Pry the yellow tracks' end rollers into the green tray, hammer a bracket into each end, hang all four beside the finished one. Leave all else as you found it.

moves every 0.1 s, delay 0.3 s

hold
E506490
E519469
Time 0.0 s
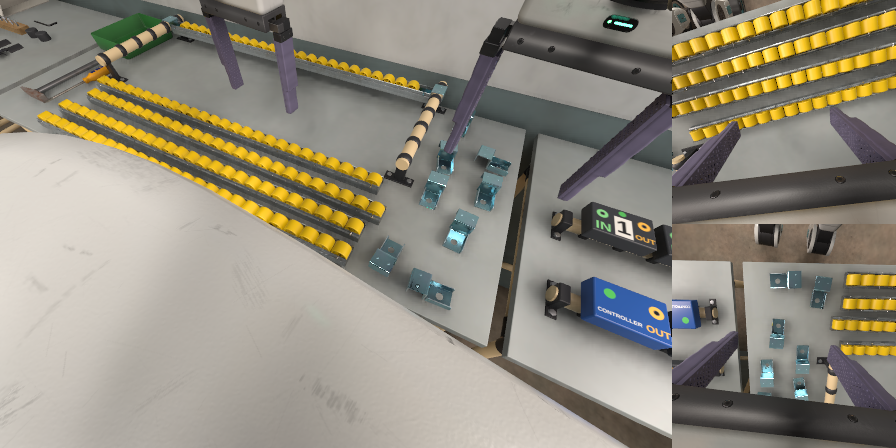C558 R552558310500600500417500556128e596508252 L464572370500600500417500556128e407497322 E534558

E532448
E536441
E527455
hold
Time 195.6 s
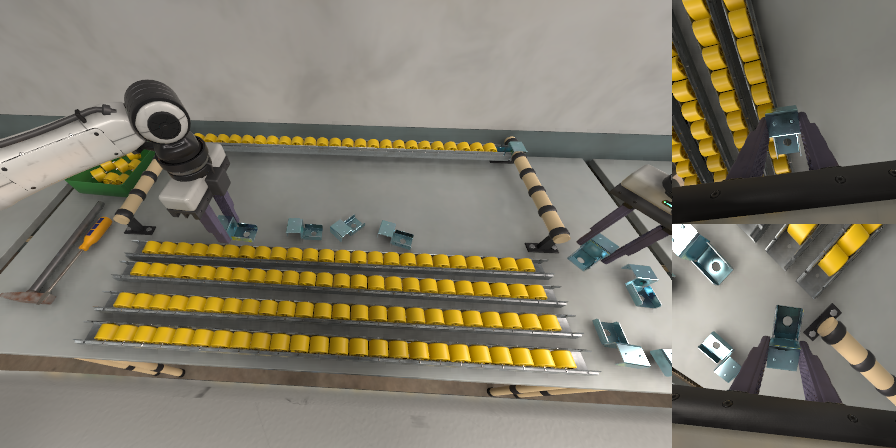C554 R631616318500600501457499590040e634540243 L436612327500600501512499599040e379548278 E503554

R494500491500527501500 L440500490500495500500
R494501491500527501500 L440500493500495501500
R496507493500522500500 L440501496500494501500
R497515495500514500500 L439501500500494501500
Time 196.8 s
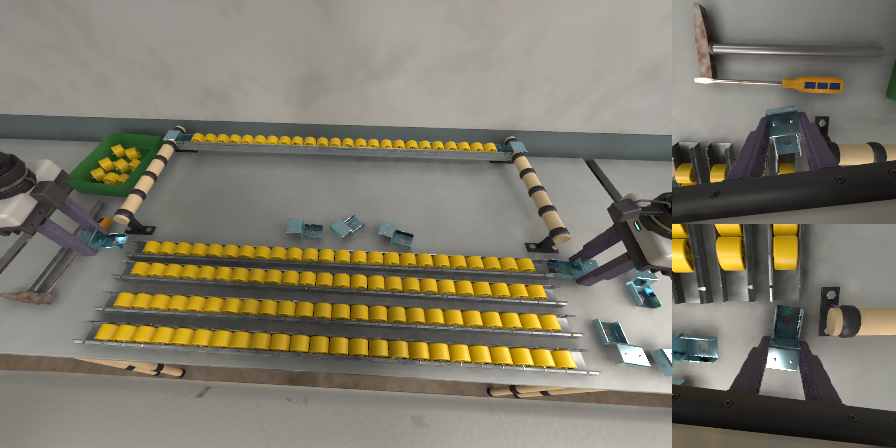C554 R627626312500600501521499598040e635540239 L369621325501600500489500599040e364539252 E503554

hold
hold
L501500500
hold
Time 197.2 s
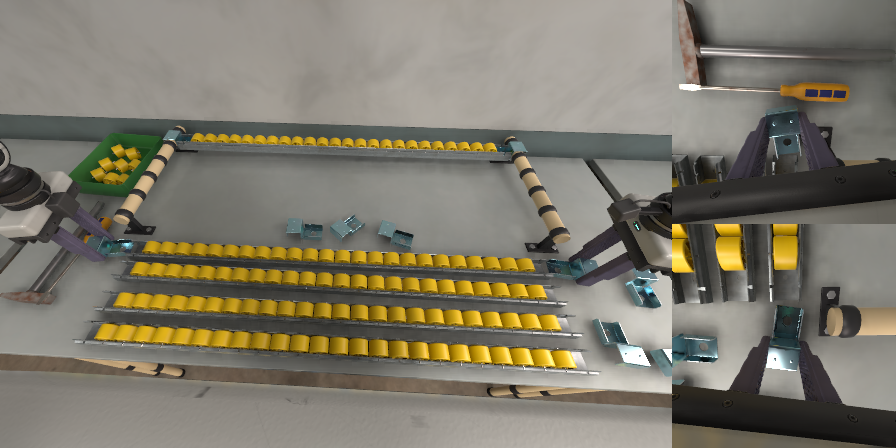C554 R627626312500600501521499598040e635540239 L369625325500600501489499599040e364541252 E503554

hold
L501500500
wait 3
R498500500 L502500500
R496500500 L504500500
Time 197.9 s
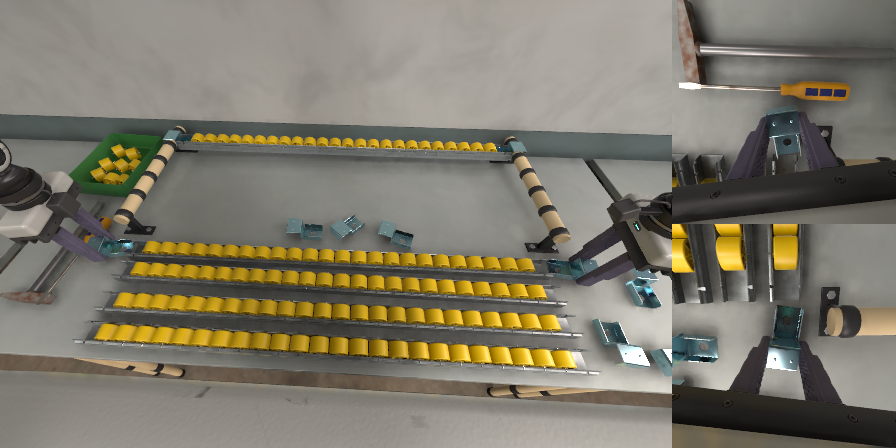C554 R627626312500600501521499598040e635540239 L369626325500600501489499599040e364541252 E503554

R494500500 L505500500
R494500500 L505500500
R496501500 L503502499
R498503499 L502503499
R499503498 L502503498
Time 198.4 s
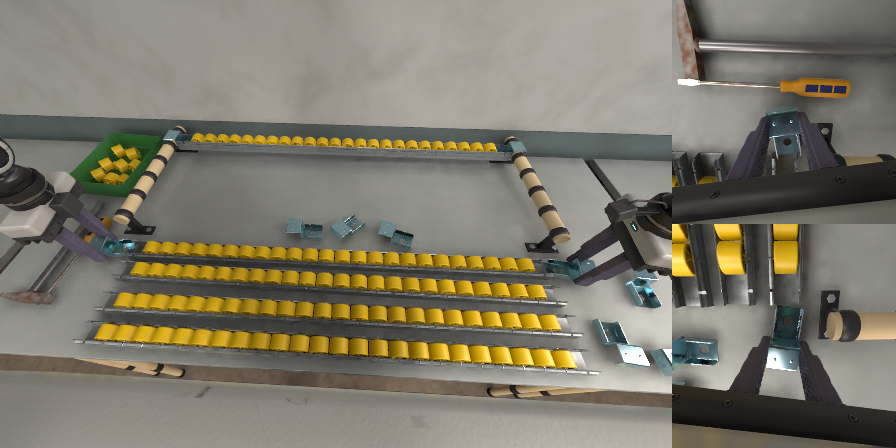C554 R625626312500600501521499598040e635541239 L371626325500600501489499599040e365541252 E503554

R499502495 L502501496
R499502493 L502501493
R499502493 L501501493
R499502496499498500500 L502501496500502500500
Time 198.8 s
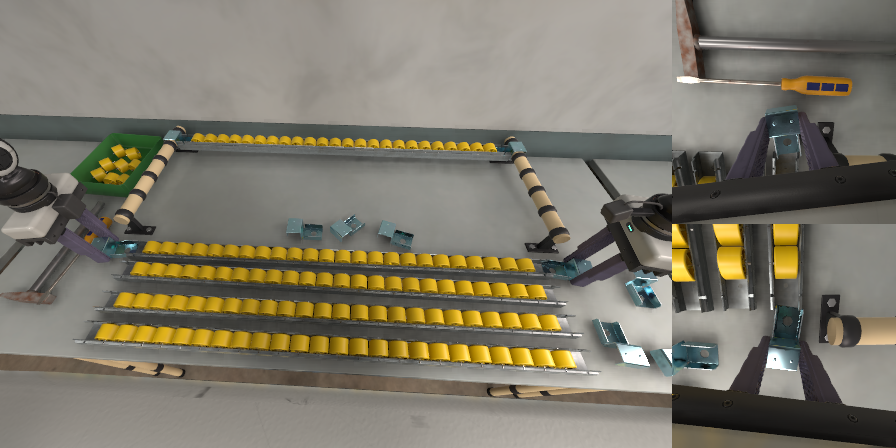C554 R625626312500600501521499598040e635540239 L371626325500600501489499599040e364541252 E503554

R498501499499497500500 L502501499500504500500
R497501501500495499500 L504501502500506500500
R497501503500493499500 L504501503499507500500
R497501504500493500500 L505500504500507500500
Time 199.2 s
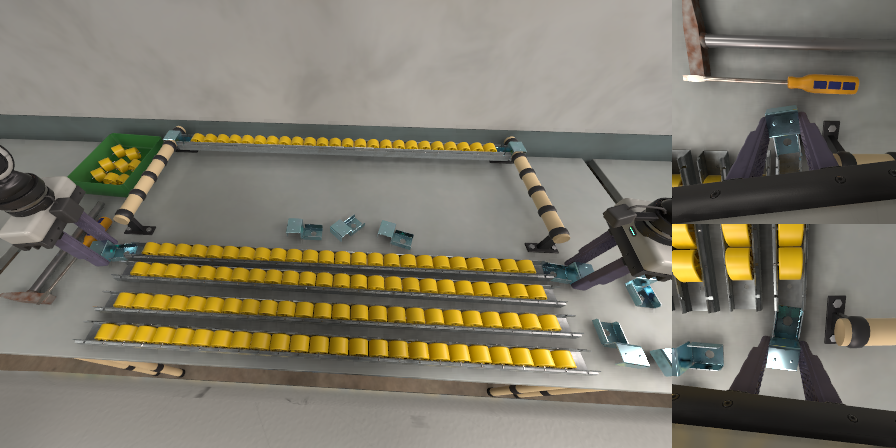C554 R624626310500600501519499598040e635540238 L372626323500600501490499600040e364540250 E503554

R496501505500494500500 L504500505500506500500
R495500504500496500500 L504500504500504500500
R495500504500497500500 L505500504500502500500
R496500504500498500500 L506499503500502500500
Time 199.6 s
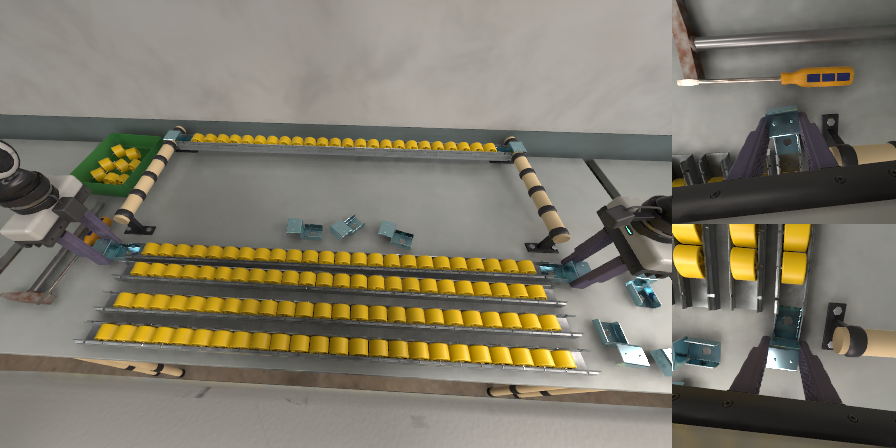C554 R623626311500600500510500599040e635541240 L373626324500600500500500600040e365541252 E503554

R495500504500498500500 L506499503500502500500e501497505
R494500503 L505499503e501498504
R494500502 L507500502e501500503
R495500501 L507500499
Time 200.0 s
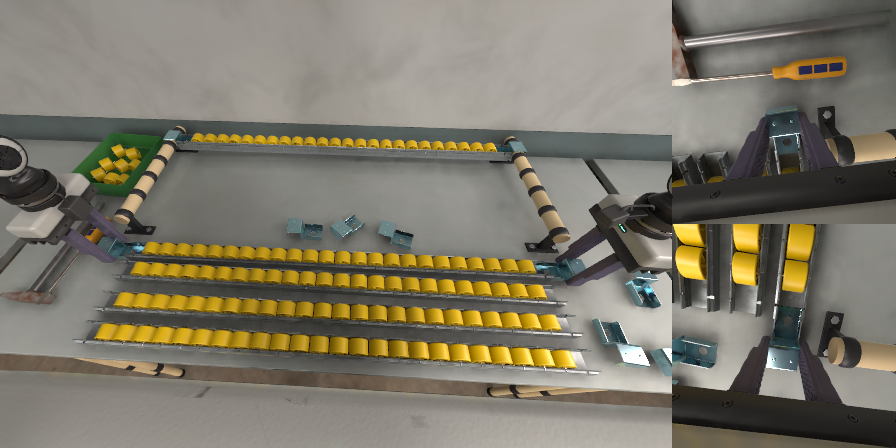C554 R621626313500600500506500600040e634542241 L376626325500600500505500600040e365541254 E503554

R495500500 L505500499
R495500500 L504500500
R497500500
hold
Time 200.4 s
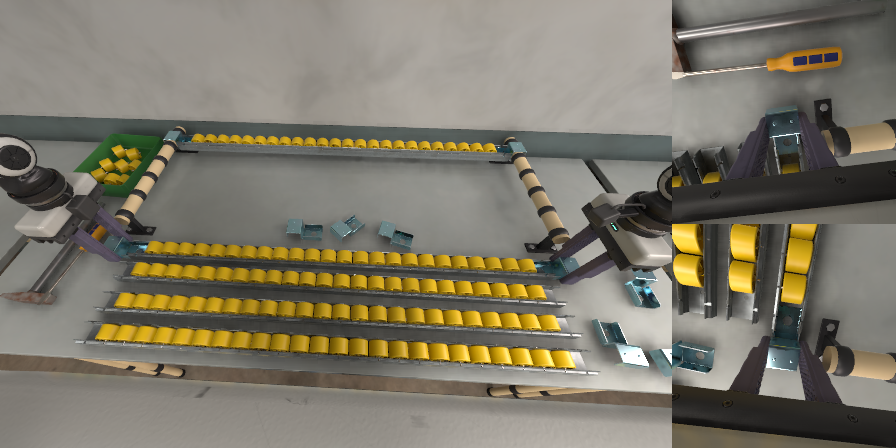C554 R619627313500600500505500600040e634542242 L378627326500600500505500600040e365541254 E503554

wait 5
R500501500500500500510 L499500500500500500510
R500501500500500500505 L499500500500500500505
hold
hold
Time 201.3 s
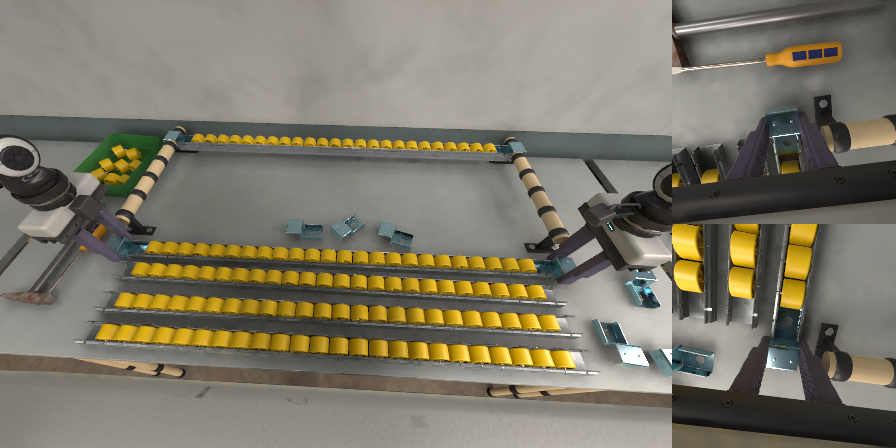C554 R617627313500600500505500600040e634542242 L379627326500600500505500600040e365541254 E503554

hold
hold
R500494500 L501495500
R501479500500498500500 L503479500
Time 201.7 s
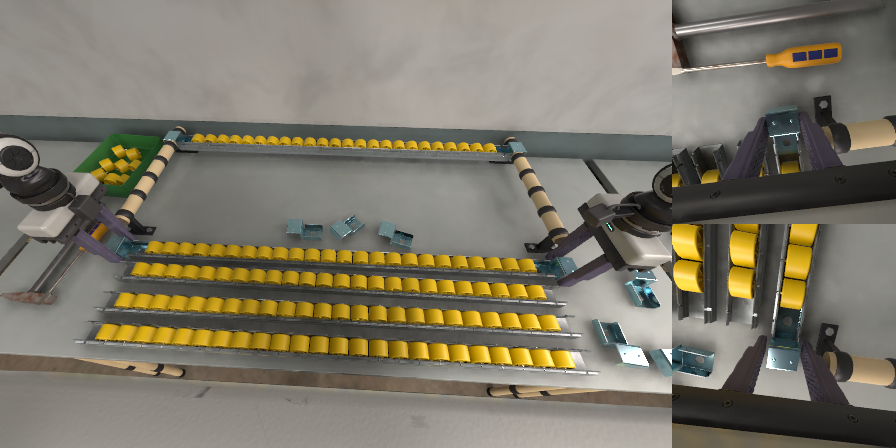C554 R617627313500600500505500600045e634542242 L379627326500600500505500600045e365541254 E503554

R506468499500494500500 L510468498
R516475497500483500500 L529473492
R524488497500473500500 L546483490
R529496497500469500500 L555492492
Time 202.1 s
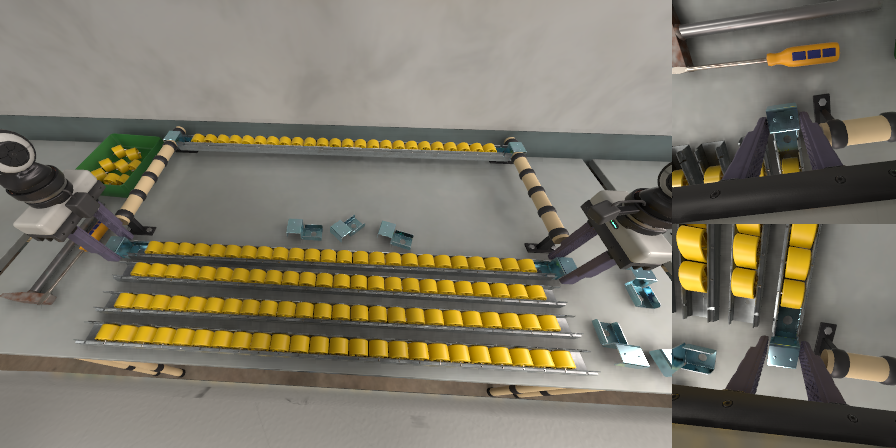C554 R618621313500600500503500600045e635540241 L380621326500600500505500600045e365540253 E503554

R529499496500468500500 L558497496
R528501496500468500500 L558500499
R528501496500468500500 L558500502e514511530
R529500496500467499500 L558500504e519511535
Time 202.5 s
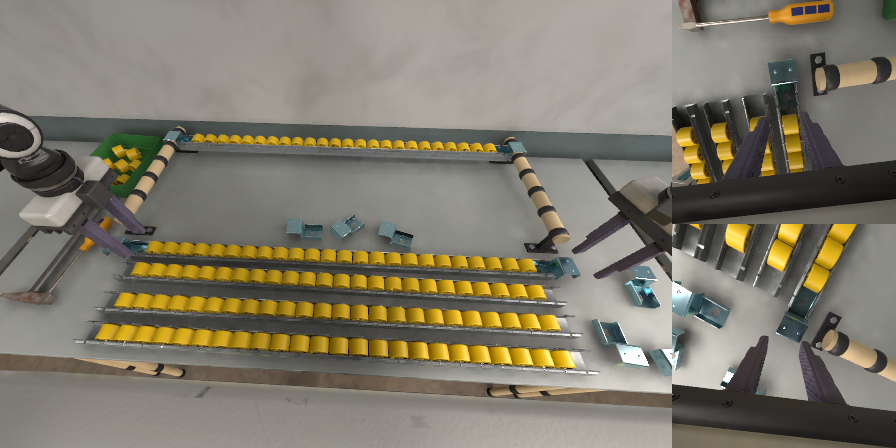C554 R628616312500600500464500593045e635538237 L400614323500600500505500600045e366541257 E503554

R529500496500467499500 L558500506e524512538
R529500496500467500500 L558501507
R529502496500468500500 L557501510
R529505496500468499500 L557500511
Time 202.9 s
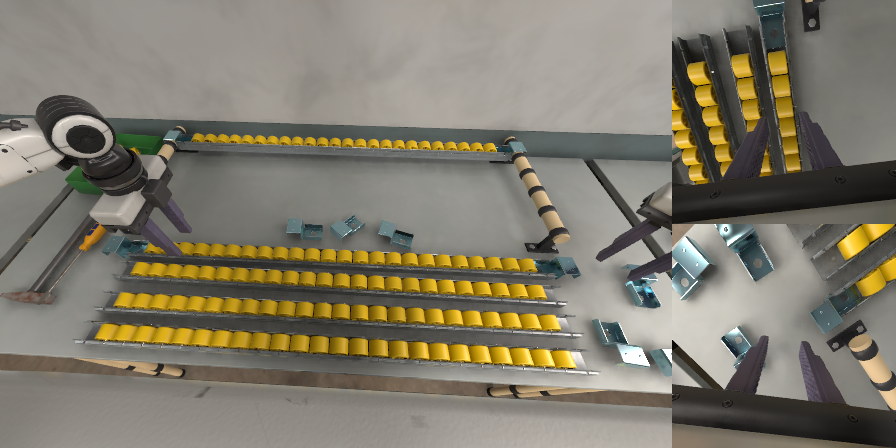C554 R641616310500600500425500566045e636537236 L425614324500600500505500600045e374546272 E503554

R525506497500471499500 L556500513
R514504498500483500500 L555502516
L554504519
L552508522
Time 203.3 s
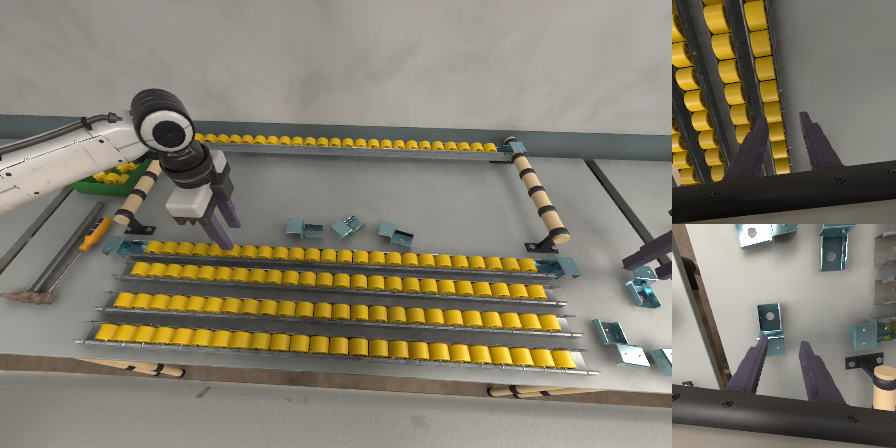C554 R653617308500600500403500524045e636538237 L450614328500600500505500600045e390551288 E503554

L545510521
L525507513
L507502504
hold
